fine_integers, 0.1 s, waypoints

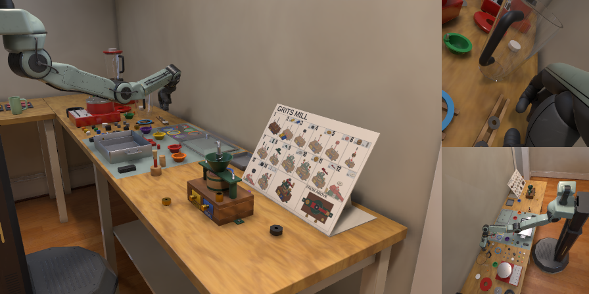R 758 360 841, 1 5 -100, 16 99 5, 16, tips 23 32 128, 23 81 130, 8 52 90, -13 48 80. Base. Camera -83 -1531 1327, 51 79 -33, 84 -54 0
75794,35961,84128,2508,31290,795,1574,2271,3196,12845,2335,8121,13019,794,5241,8963,-1337,4844,7967,0,0,0

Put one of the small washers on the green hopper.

74781,37479,80219,2288,31272,798,1605,2264,3191,12845,2294,8084,12944,867,5245,8968,-1337,4843,7909,12,0,5
